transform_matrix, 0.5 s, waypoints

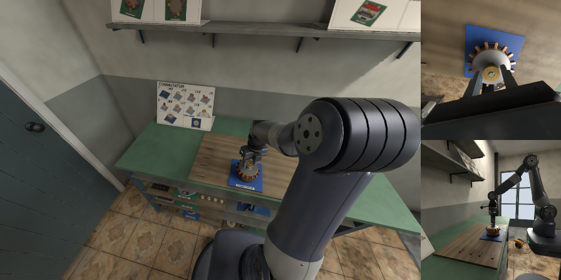R 446 70 117, 0 -1 -100, 45 -89 0, 44. Base. Camera 20 171 690, 68 15 -72, 22 -98 0
matrix: 0.891 0.453 -0.002 0.446 0.453 -0.891 -0.005 0.070 -0.004 0.004 -1.000 0.117; gripper: 0.044
base: 0.000 0.000 0.000

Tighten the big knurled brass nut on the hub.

matrix: 0.149 0.989 -0.002 0.446 0.989 -0.149 -0.004 0.070 -0.005 -0.001 -1.000 0.117
